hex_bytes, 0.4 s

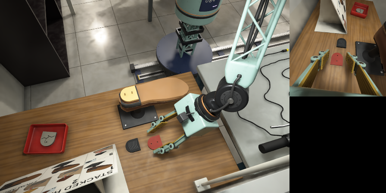R 52 740 213, -58 80 -17, -28 0 96, 70. Camera 1555, 1 88 48, 100 -1 0

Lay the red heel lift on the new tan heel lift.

75980D8C78008008009AD
